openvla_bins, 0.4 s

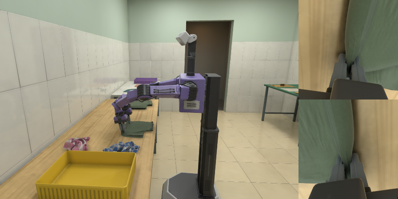R -183 200 1671, 18 96 22, -98 15 12, 13. L -203 242 1495, 18 96 22, 98 -15 -12, 12. Base. Camera 616, -1 -97 -24

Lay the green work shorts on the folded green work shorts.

134 107 123 129 127 132 20 134 107 122 130 126 135 16 128 128 128
